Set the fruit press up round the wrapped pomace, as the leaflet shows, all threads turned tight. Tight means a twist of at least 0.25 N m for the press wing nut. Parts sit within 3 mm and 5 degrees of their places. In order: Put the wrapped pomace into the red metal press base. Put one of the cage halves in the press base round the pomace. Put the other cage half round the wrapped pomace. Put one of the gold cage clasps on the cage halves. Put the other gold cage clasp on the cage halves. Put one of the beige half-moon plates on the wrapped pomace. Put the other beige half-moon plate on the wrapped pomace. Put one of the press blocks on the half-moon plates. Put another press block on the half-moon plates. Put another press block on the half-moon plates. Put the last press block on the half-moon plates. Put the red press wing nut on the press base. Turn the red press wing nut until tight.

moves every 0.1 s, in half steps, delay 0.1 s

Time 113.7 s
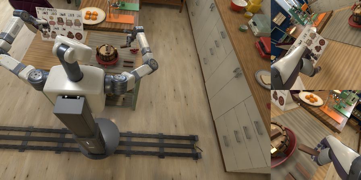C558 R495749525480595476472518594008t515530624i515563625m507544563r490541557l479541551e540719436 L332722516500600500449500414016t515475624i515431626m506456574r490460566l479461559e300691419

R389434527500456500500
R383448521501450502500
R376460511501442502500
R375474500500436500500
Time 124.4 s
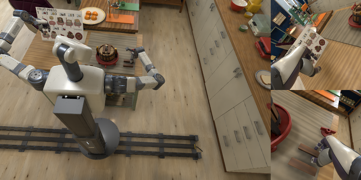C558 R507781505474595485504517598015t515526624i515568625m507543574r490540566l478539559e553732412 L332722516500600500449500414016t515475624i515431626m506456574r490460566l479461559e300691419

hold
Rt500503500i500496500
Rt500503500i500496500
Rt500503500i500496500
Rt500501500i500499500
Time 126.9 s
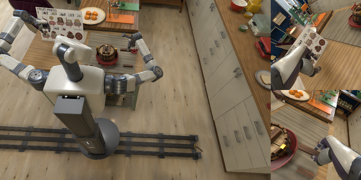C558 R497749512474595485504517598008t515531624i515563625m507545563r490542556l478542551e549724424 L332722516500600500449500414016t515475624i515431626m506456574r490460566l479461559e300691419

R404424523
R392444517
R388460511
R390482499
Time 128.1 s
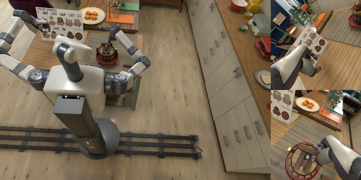C558 R457738511474595485504517598008t516531624i515563625m507545563r490542556l478542551e527722445 L332722516500600500449500414016t515475624i515431626m506456574r490460566l479461559e300691419

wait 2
R502502499501500502500
R500504497
R500508497503500505500
R500510497505498507500t500510497r500501499
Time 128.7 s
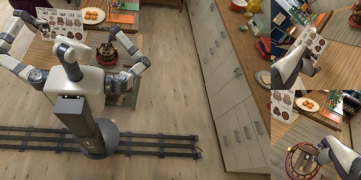C558 R457738511473595485504516599008t516531624i515563625m507545563r490542556l478542551e528723444 L332722516500600500449500414016t515475624i515431626m506456574r490460566l479461559e300691419

R502514496503498508500
R501514494502498506500
R500512497
R500512500
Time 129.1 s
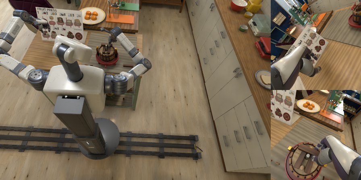C558 R457741511469594487502515599008t515531624i515563625m507545563r490543556l478542551e529726442 L332722516500600500449500414016t515475624i515431626m506456574r490460566l479461559e300691419

R500510500
R500506500
hold
hold
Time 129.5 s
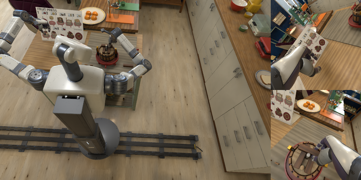C558 R457742511469594487502514599009t515530624i515564625m507545563r490543556l478542551e530727441 L332722516500600500449500414016t515475624i515431626m506456574r490460566l479461559e300691419

hold
Rt500507498i501492498
Rt500502499i500497499
R500500500t500499500i500501500
R500498500t500498500i500502500
Rt500499500
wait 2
R500494500
R500488500
R503476498502500499500e505484504
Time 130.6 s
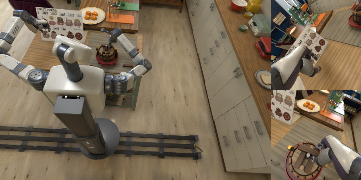C558 R457742511469594487502515599012t515528624i515566625m507545563r490543556l478542551e529726441 L332722516500600500449500414016t515475624i515431626m506456574r490460566l479461559e300691419

R509470496503500498500t500495500i500505500m500500501r500499501l500500501e511480502
R528466485507502493500m500499505r500498504l501498503
R548472474510502490500t500495500m500500506l500499503
R571490462515502487500i500502500m499500506r500498507l501498505
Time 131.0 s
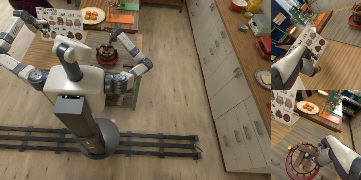C558 R461736509472595490503511599017t515524624i515570625m507544566r490542558l478541553e534723440 L332722516500600500449500414016t515475624i515431626m506456574r490460566l479461559e300691419

R588514451517502483500m499500506r500499505l500499503
R591542446521502481500m500500502r500500504
R585560447521502481500m500500502r500500502l500500502
R576580452519502482500m500500502r500500502
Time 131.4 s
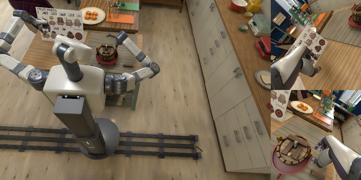C558 R478740500482598504505497600020t515523624i515571625m506544572r490540564l478539557e549724424 L332722516500600500449500414016t515475624i515431626m506456574r490460566l479461559e300691419

R568590457519502482500r500500502
R557602463517502483500m500500502l500500502
R547608469517502483500e530510425
R533600477514502485500e515514448
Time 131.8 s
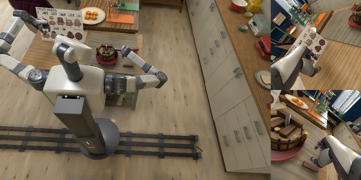C558 R491758493494598517506484599020t515523624i515571625m506543574r490540566l478539559e558726406 L332722516500600500449500414016t515475624i515431626m506456574r490460566l479461559e300691419

R521588485512500489500l501500500
R511562492507500493500
R505540497
R499516498
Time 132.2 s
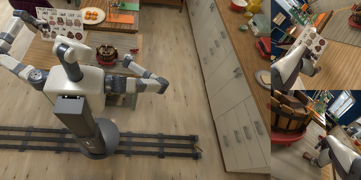C558 R496773490501597523505477597020t515523624i515571625m506544574r490540566l479539559e559729401 L332722516500600500449500414016t515475624i515431626m506456574r490460566l479461559e300691419

R500506500
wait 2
R500500500
hold
R500502500
R500506500
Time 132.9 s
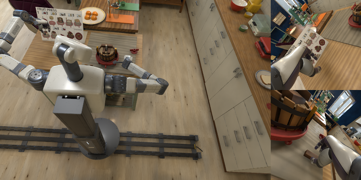C558 R496775490501597524505476597020t515523624i515571625m506544574r490540566l479539559e558730401 L332722516500600500449500414016t515475624i515431626m506456574r490460566l479461559e300691419

R500514500
R500522500
R500526500
R500526500t501503500i500496500
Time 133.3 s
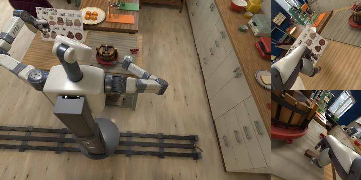C558 R496778490501597524505476597020t515523624i515571625m506544574r490540566l479539559e558731401 L332722516500600500449500414016t515475624i515431626m506456574r490460566l479461559e300691419

R500520500
R500512500
Rt500503500i500496500
R500502500i500496500
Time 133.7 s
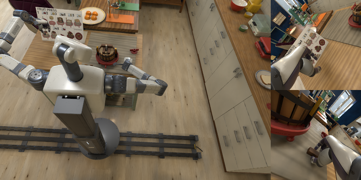C558 R496782490501597524505476597015t515526624i515568625m506544574r490540566l479539559e557732400 L332722516500600500449500414016t515475624i515431626m506456574r490460566l479461559e300691419

Ri500496500
Rt500503500i500496500
Ri500496500
Ri499500500
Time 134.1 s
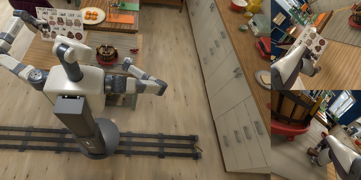C558 R496782491501597524505476597010t515528624i515564626m506544574r490540566l479539559e557732400 L332722516500600500449500414016t515475624i515431626m506456574r490460566l479461559e300691419

Rt500501500i500497499
Rt500505499i501493498m500500498r500500498l500500499
Rt501509498i502488497m500500497r500500497l500500497
Rt501510497m500500497
Rt501511497m500500497r500500497
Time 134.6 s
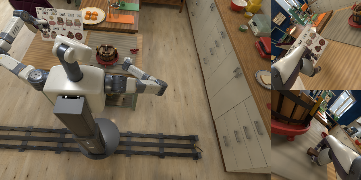C558 R496782491501597524505476597009t515529624i516562625m506544572r490540564l479540557e557732400 L332722516500600500449500414016t515475624i515431626m506456574r490460566l479461559e300691419

Rm500500497r500500497l501501498
Ri501490497m500500497l501501498
Rm500500497r500500497l501501498
R500498500m500500497l500500498
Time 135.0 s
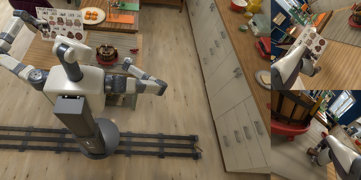C558 R496782490501597524505476597009t515529624i515562625m507544569r491540561l479540555e557732400 L332722516500600500449500414016t515475624i515431626m506456574r490460566l479461559e300691419

R500496500m500500497r500500497l500500498
R500488500
R497472500m500500497r499501498l500501498
R493450497
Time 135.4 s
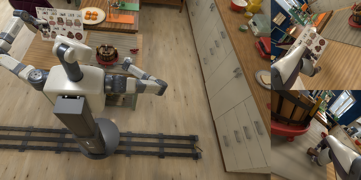C558 R496781490501597524505476597009t515529624i515562625m507544565r491540558l479540553e557732400 L332722516500600500449500414016t515475624i515431626m506456574r490460566l479461559e300691419

R484424499
R474404498m500501499r500501499l500501499e501478529
R460396499500500500500e492484545
R450392501e480492558
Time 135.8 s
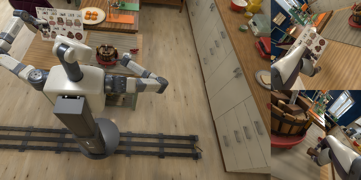C558 R491762490501597524505476597009t515529624i515562625m507545563r490542556l478542551e558728405 L332722516500600500449500414016t515475624i515431626m506456574r490460566l479461559e300691419

R436398503r500502499e462504575
R425402509e447508591
R414414509e428510602
R407422514e417504605
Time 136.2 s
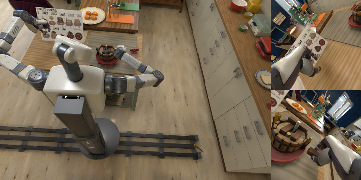C558 R477743491501597524505476597009t515529624i515562625m507545563r490543556l478542551e548729422 L332722516500600500449500414016t515475624i515431626m506456574r490460566l479461559e300691419

R398436518e404500604
R393452522e400494597
R397478524
R409502527
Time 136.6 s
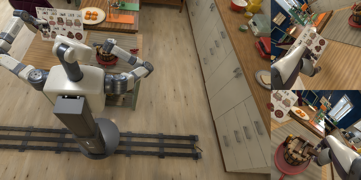C558 R457733494501597524505476597009t515529624i515562625m507545563r490543556l478542551e528729440 L332722516500600500449500414016t515475624i515431626m506456574r490460566l479461559e300691419

R432520526
R457526523
R482522515
R495514511
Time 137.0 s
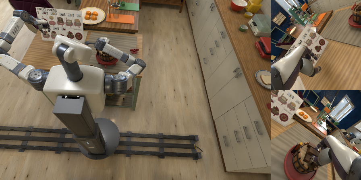C558 R446737499502597524505476597009t515529624i515562625m507545563r490543556l478542551e519731445 L332722516500600500449500414016t515475624i515431626m506456574r490460566l479461559e300691419

hold
R501502502
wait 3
R500502500
R500504503499502498500
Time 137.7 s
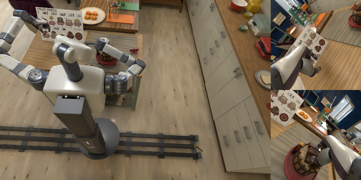C558 R446738499501597524505476597009t515529624i515562625m507545563r490543556l478542551e519731444 L332722516500600500449500414016t515475624i515431626m506456574r490460566l479461559e300691419

R499508506495502496500
R499510506493502497500
R499514506493502497500
R499514506495502496500
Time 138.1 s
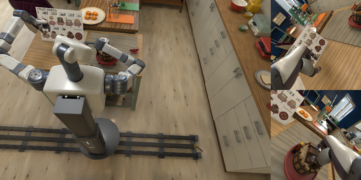C558 R446740500503598521505479598009t515529624i515562625m507545563r490543556l478542551e518731445 L332722516500600500449500414016t515475624i515431626m506456574r490460566l479461559e300691419

R500514503
R500512500
R500510500
hold
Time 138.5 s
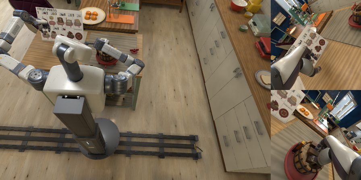C558 R446742500505598519506481598009t515529624i515562625m507545563r490543556l478542551e517732445 L332722516500600500449500414016t515475624i515431626m506456574r490460566l479461559e300691419

R500502500
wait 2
Rt500505499i501495499
Rt500499500i500499500
R500500500t500498500i500502500
R500498500t500498500i500502500
hold
Rt500499500
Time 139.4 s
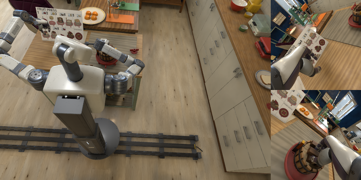C558 R446742500505598519506481598012t515527624i515564626m507545563r490543556l478542551e517732445 L332722516500600500449500414016t515475624i515431626m506456574r490460566l479461559e300691419

hold
Rt500501500i500502500m500498503r500498504l500498503
Rt500500501m500498505l500499503
R500498500m500499508r500498507l501498506
R500494500r500500504l500499503
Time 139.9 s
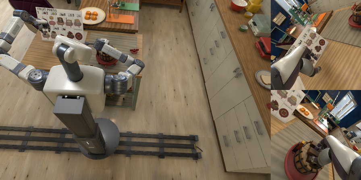C558 R446742500505598519506480598013t515527624i515566626m507543566r490541559l478541553e517732445 L332722516500600500449500414016t515475624i515431626m506456574r490460566l479461559e300691419

R501484502m500500504r500500504l500500503
R503472505m499500502l500500502
R515462511498498501500t500492500i500509500m499500502r500500502
R532458524496496501500m500500502r500500502e526468506
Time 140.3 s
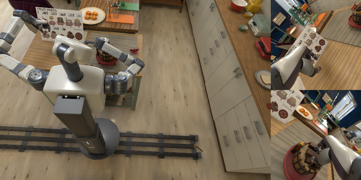C558 R447737501505598519505481598015t515526625i516568626m506543572r490541564l478540558e517729446 L332722516500600500449500414016t515475624i515431626m506456574r490460566l479461559e300691419

R558464540494494502500m500500502l500500501e542466497
R581476553494492502500r500499501
R596498560494492502500r500499501
R604514561494492502500l501499501
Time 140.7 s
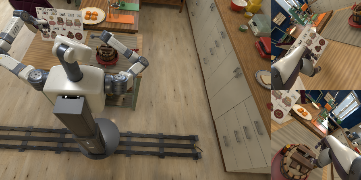C558 R459732509503599515501485599025t515519625i515575626m506543574r490541565l478540559e524725445 L332722516500600500449500414016t515475624i515431626m506456574r490460566l479461559e300691419

R606528560494492502500
R605538558494492502500
R600546555494492502500
R600554555493492500500
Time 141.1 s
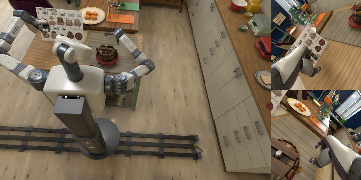C558 R481739523501600510495490599026t515519625i515575626m506543574r490540566l479539559e536724437 L332722516500600500449500414016t515475624i515431626m506456574r490460566l479461559e300691419

R596560550493492500500
R595566548494492502500
R589574543496492501500
R582582540496492501500
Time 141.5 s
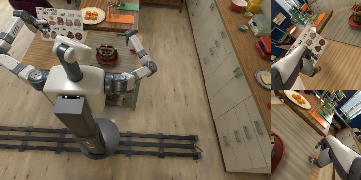C558 R500752533500600505490495599026t515519625i515575626m506543574r490540566l479539559e539725434 L332722516500600500449500414016t515475624i515431626m506456574r490460566l479461559e300691419

R573584534496492501500e496506501
R562582530496494501500e491506504
R547568521496496501500
R528548512497496500500
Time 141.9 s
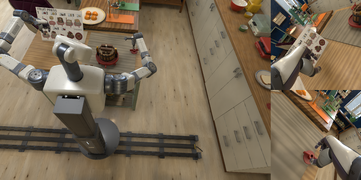C558 R513768539499600501485499599026t515519625i515575626m506543574r490540566l479539559e537726435 L332722516500600500449500414016t515475624i515431626m506456574r490460566l479461559e300691419

R516524506
R507510503
hold
hold
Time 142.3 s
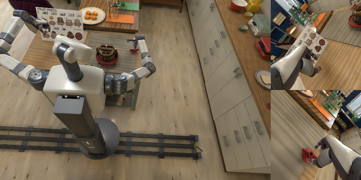C558 R515771540500600501484499599026t515519625i515575626m506543574r490540566l479539559e537727435 L332722516500600500449500414016t515475624i515431626m506456574r490460566l479461559e300691419

hold
R500502500
R500506500
R500512500
R500518500
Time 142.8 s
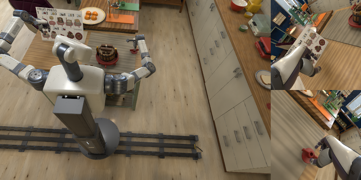C558 R515772540500600501484499599026t515519625i515575626m506543574r490540566l479539559e536727435 L332722516500600500449500414016t515475624i515431626m506456574r490460566l479461559e300691419

R500524500
R500528500
R500528500
R502524499t500506500i500495500
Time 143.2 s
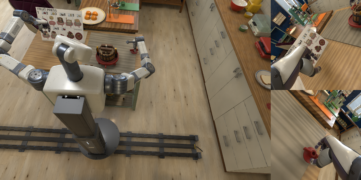C558 R515777540500600501484499599026t515519625i515575626m506543574r490540566l479539559e536729435 L332722516500600500449500414016t515475624i515431626m506456574r490460566l479461559e300691419

R502516499
R500508500t500506500i500494500
Rt500505500i500494500
Rt500505500i500494500
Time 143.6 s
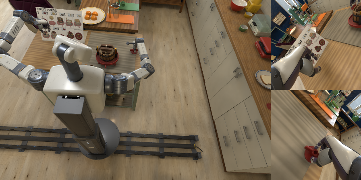C558 R515780540500600501484499599016t515525625i516569626m506543574r490540566l479539559e535730435 L332722516500600500449500414016t515475624i515431626m506456574r490460566l479461559e300691419

Rt500505500i500494500
R500500500t500502499i500498499
Rt500507498i500493498m500500499r500500499l500500499
Rt501512496i501488496m500500497r500500497l500500497
Rt501515496i502485496
Rm500500497r500500497
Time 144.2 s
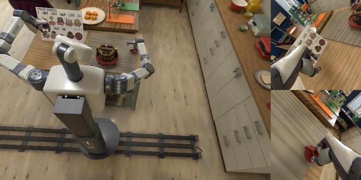C558 R515780540500600501484499599012t515528624i515566625m506543572r490540564l479539558e535730435 L332722516500600500449500414016t515475624i515431626m506456574r490460566l479461559e300691419

Rm500500497r500500497l501501498
R500496500m500500497l501501498
R500492500m500500497r500500497l501501498
R497478495499496498500m500500497r500500497l500500498
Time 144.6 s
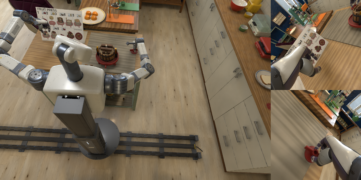C558 R515780540500600501484499599012t515528624i516566625m506543569r490540561l479540555e535730435 L332722516500600500449500414016t515475624i515431626m506456574r490460566l479461559e300691419

R494460487500492500500
R486436473500482500500m500500497r500501497l500500498
R480416458500472500500
R469398446500462500500
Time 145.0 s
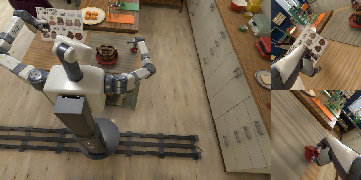C558 R513771536500600500476500597012t515528624i516566625m506543565r491540558l479540553e540727432 L332722516500600500449500414016t515475624i515431626m506456574r490460566l479461559e300691419

R461394437500454500500m500501498r499501499l500501499
R450394432498448501500
R443398433498446501500e526464492
R435404436498444501500m500501499r500501499l500501499
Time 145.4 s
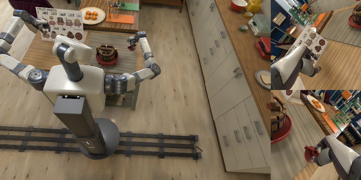C558 R505751524501600501447500585012t515528624i516566625m506544563r490541557l479541552e547721429 L332722516500600500449500414016t515475624i515431626m506456574r490460566l479461559e300691419

R427410434498440501500
R415416438498434501500
R406424444498432501500
R395432452498428501500
